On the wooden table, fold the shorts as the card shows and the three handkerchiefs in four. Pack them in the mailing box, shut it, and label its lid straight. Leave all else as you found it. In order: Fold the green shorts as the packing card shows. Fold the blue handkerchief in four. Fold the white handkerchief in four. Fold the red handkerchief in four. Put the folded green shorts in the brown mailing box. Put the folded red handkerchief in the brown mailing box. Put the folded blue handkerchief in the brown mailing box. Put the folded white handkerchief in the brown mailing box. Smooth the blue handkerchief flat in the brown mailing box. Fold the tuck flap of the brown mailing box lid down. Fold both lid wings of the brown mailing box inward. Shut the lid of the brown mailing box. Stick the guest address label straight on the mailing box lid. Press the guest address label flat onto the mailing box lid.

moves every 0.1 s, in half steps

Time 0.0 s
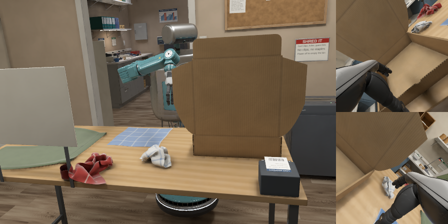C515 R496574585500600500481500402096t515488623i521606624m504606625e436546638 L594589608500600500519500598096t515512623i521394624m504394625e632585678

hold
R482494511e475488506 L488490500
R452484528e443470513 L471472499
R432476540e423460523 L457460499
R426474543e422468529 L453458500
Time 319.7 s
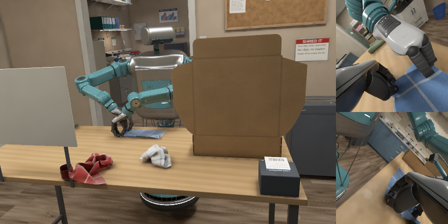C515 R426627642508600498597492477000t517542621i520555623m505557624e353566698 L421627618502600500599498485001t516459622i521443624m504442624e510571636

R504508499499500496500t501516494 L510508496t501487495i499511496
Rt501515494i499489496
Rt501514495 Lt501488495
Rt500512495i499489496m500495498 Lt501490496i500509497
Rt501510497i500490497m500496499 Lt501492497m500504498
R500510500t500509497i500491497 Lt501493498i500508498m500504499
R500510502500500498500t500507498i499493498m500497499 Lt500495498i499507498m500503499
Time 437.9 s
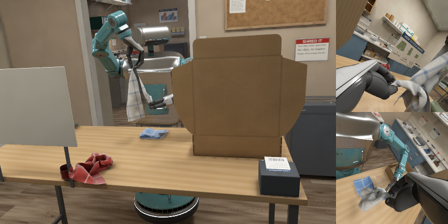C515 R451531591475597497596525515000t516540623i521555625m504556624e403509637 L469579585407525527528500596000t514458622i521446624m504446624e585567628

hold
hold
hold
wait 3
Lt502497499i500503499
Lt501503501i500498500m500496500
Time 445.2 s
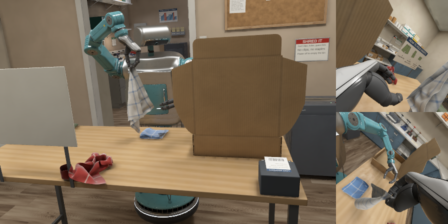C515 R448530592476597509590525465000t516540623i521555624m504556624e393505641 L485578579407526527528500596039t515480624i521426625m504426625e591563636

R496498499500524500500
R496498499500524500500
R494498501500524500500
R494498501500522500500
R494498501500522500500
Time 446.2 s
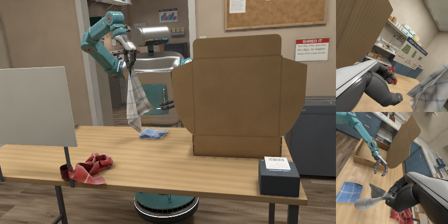C515 R445529592482597519567526430000t515540623i521555624m504556624e388501645 L485578579407526527528500596039t515480624i521426625m504426625e591563636

R496500501500524500500e496486515
R496500501500524500500
R494498501498524500500
R494498499498524500500
R494498499500524500500
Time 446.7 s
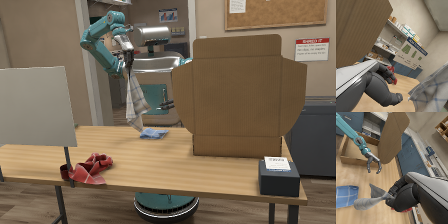C515 R444529592487597521550525417000t515540623i521555624m504556624e387498648 L485578579407526527528500596039t515480624i521426625m504426625e591563636

R494498501500522500500
R496498501500520500500
R498498500500514500500
hold
hold
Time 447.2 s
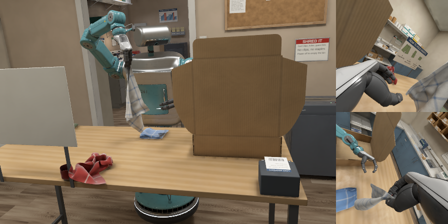C515 R443528593490597523539525411000t515540623i521555624m504556624e387497650 L485578579407526527528500596039t515480624i521426625m504426625e591563636

hold
hold
hold
hold
hold
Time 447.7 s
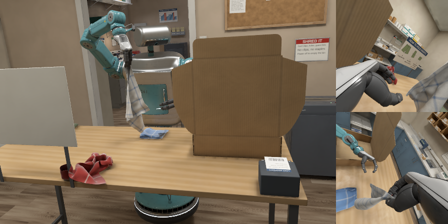C515 R443529592490597523539525411000t515540623i521555624m504556624e387497650 L485578579407526527528500596039t515480624i521426625m504426625e591563636

hold
hold
hold
hold
hold
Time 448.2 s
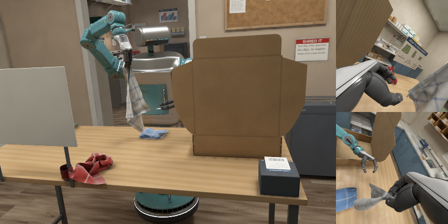C515 R443529592490597523539525412000t515540623i521555624m504556624e387497650 L485578579407526527528500596039t515480624i521426625m504426625e591563636

hold
hold
hold
hold
hold
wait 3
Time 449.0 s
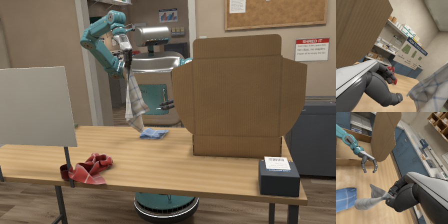C515 R443529592490597523539525412000t515540623i521555624m504556624e387497650 L485578579407526527528500596039t515480624i521426625m504426625e591563636

hold
hold
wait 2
Le497520505
Le493534507
Le491542510
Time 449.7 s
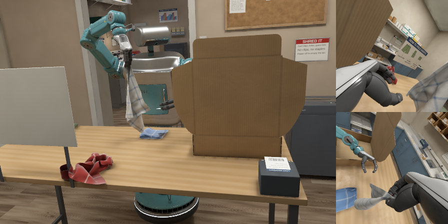C515 R443528592490597523539525412000t515540623i521555624m504556624e387497650 L485578579407526527528500596039t515480624i521426625m504426625e591567637

L500500500500502502500e489544510
Le486550510
Le480556511
L498500500t500499500i500501500m500501500e474564514
L487504506500492498500e478550514
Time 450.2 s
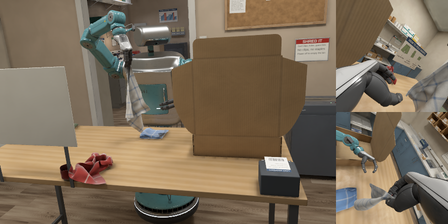C515 R443528592490597523539525412000t515540623i521555624m504556624e387497650 L485578579407525527528500596039t515480624i521426625m504426625e586581640

L470512515500482498500e491524510
L456514526500478500500t500497500i500502500e487528510
L452514528500476500500t500493499i500504499m500502499e466560518
L451512520500480500500t500499500i500501500m500501500e446578515
L449512508e441568500
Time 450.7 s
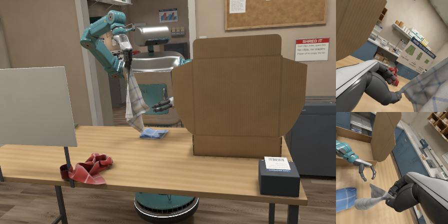C515 R443528593490597523539525412000t515540623i521555624m504556624e387497650 L473582584404526510510500600032t515476624i521429625m504428625e578594644

L446514505e440554490
L444516505t500502500e441546489
L458512505e456532493
L480504501e479514497
L496502501500498500500e496502501
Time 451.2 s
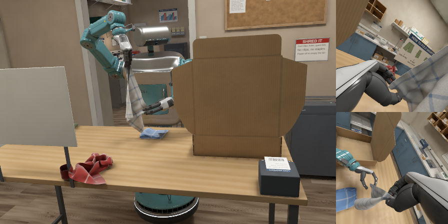C515 R443528592490597523539525412000t515540623i521555624m504556624e387497650 L463584585404526509510500600035t515478624i521428625m504428625e566604642

R500500500 Le502500502
hold
hold
hold
L504494497t500497500i500502500m500503500
L506490497m500501500
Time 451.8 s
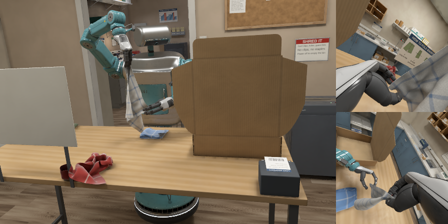C515 R443528593490597523539525412000t515540623i521555624m504556624e387497650 L463584585404526509509500600035t515478624i521429625m504428625e566604642

Lt500499500m500502500
Lt500496500i500505500m500505500
L500500500
hold
Lt500498500m500501500
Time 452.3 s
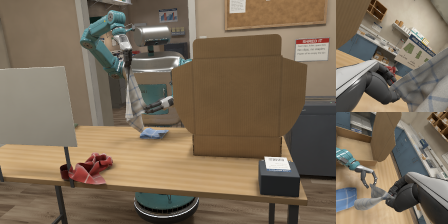C515 R443528592490597523539525412000t515540623i521555624m504556624e387497650 L464583584404526509509500600024t515473624i521434625m504434625e567603641

Li500502500m500502500
Lt500497500i500503500m500503500
Lt500496500
Li500502499m500501499
Lt500499500i500501500m500501500
Li500501500
Lt500496499i500503500m500502500
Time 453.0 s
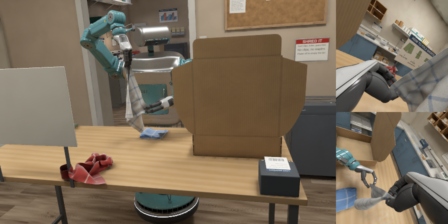C515 R443528593490597523539525412000t515540623i521555624m504556624e387497650 L464583584404526509509500600017t516469624i521438625m504437625e567603641

Lt499496500i500503500m500503500
Lt500498500i500501500m500501500
Lt500501500i500501500m500501500
Lt500501500
Lt500496499i500503499m500502499
Lt500501500i500499500m499500500
Lt500497500i500502500m500501500
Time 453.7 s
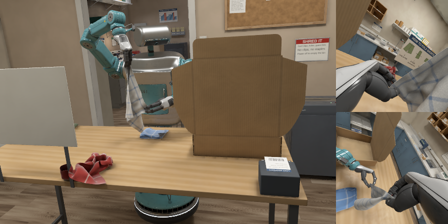C515 R443528593490597523539525412000t515540623i521555624m504556624e387497650 L464583584404526509509500600010t515466624i521441625m504440625e567603641

Lt500494499i499504499m500502500
Lt501492498i499506498
Lt500501501i500500501m500501501
Lt500503501i500497501m500499500
Lt500499500i500499500m500501500
Lt500492498i500505499m500503499
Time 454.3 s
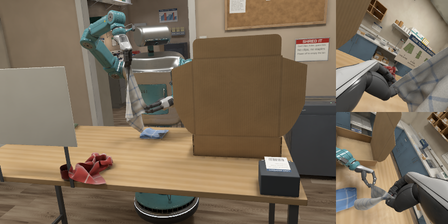C515 R443528593490597523539525412000t515540623i521555624m504556624e387497650 L464583584404526509509500600004t516462623i521443624m504442625e567603641

Lt500500501i500500501m500501501
Lt500501500i500499500m500499500
Lt500497499i500502499m500501499
Lt500494498i500504499m500503499
Lt500501501i500500501m500502501
Lt500500502i500502501m500503501
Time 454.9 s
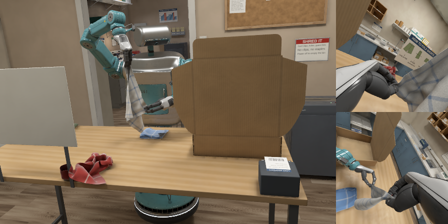C515 R443528593490597523539525412000t515540623i521555624m504556624e387497650 L464583584404526509509500600000t515459623i521445625m504445625e567603641

Lt500499501i500504500m500504500
Lt500497500i500505500m500505500
Lt500494500i500506499m500505500
Li500506499m500505500
Lt500493499i500506498m500505499
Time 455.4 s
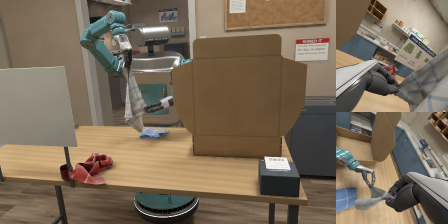C515 R443528593490597523539525412000t515540623i521555624m504556624e387497650 L464583584404526509509500600000t515460625i521447626m504449626e567603641

Lt501494498m500502499
Lt501489496i499508497m500504498
Lt502485494i499510496m500505497
Lt502485495
hold
Lm501504498
hold
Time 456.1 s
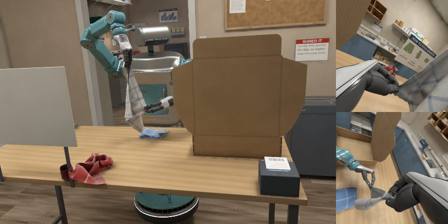C515 R443528593490597523539525412000t515540623i521555624m504556624e387497650 L464583584404526509509500600000t515459625i522449626m503451625e567603641

R496502501500502500500 L502496498499502496500
R488508500500506500500 L505490495498504486500
R482512501498508498500 L507488495496506478500
R480514501498508498500 L507486495496508476500
R480514501500510498500 L507484493496508478500
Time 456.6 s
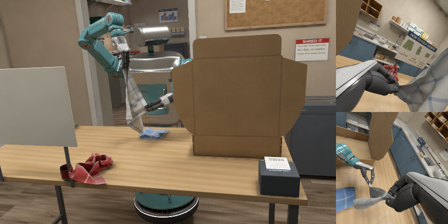C515 R440531593491597523535524409000t515540623i521555624m504556624e384497651 L465581584408538512513500599000t515459625i523449626m504451626e569597634

R482514499500510500500 L509486492496508476500
R482514499498510500500 L509484492498506476500
R482512501498508500500 L507482495498506476500
R480512501498508498500e482498513 L507480495496508476500
R480512499498510498500 L509478492496508476500
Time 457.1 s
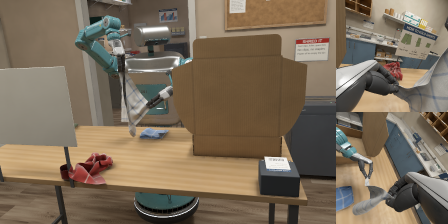C515 R435534593494597522527523406000t515540623i521555624m504556624e379498653 L468578582420557516519499598000t515459625i523449626m504451626e569588624

R482512499500510500500 L509478492496506478500
R482514499500508500500 L507480495496506478500
R480514501498508498500 L507478495496508476500
R480514501498510498500 L503474495498508476500
R480512501498510500500 L503474495498506476500
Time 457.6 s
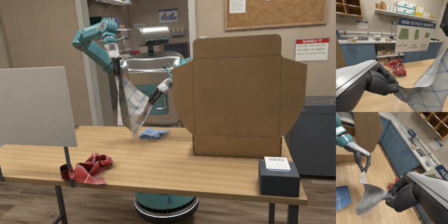C515 R431537593497598521520521404000t515540623i521555624m504556624e375499655 L470573581433572519525498597000t515459625i523449626m504451626e566578615

R482512499498510500500 L503474495496506476500
R482512499500508498500 L503472495496508478500
R482514501500508498500 L503472495496508478500
R480514501498510500500 L501472496496508476500
R480512501498510500500 L497474496498506476500
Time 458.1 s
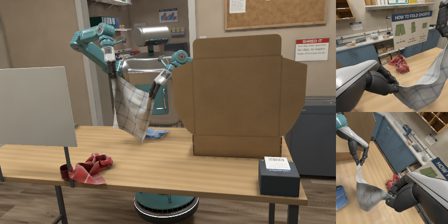C515 R425541592499598520511520403000t515540623i521555624m504556624e371500657 L472566579453586520531494595000t515459625i523449626m504451625e559568606

R480512501498508500500 L496472499496506476500
R480514499498508498500 L494472499496506476500
R482514499500510498500e489500510 L494472499496508476500
R482514501500510500500 L493472497496508478500
R482512501498510500500 L493472497496508478500e473442484
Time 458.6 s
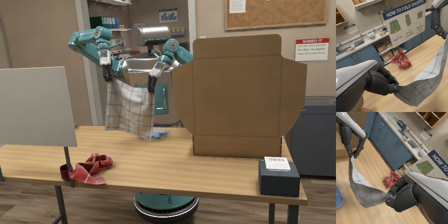C515 R420545592501598519503519402000t514540623i521555624m504556624e367500660 L471558579474594520535490593000t515459625i523449626m504451625e549557600

R482512501498508500500 L490474500498506476500e478432487
R480512499498508498500 L486474500496506476500e476432492
R480512499498508498500 L486476500496506478500e473436494
R482514501498510500500 L486476502496508478500e475438498
R482514501500510500500 L488476500496508478500e472438501
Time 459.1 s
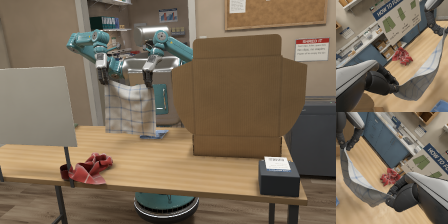C515 R416548592503598517496517402000t514540623i521555624m504556624e364502662 L469553579493598519538485591000t515459625i523449626m504451625e543540597

R486510500500508498500 L490480500497506482500e476452502
R492506499
L498498500500500498500
hold
hold
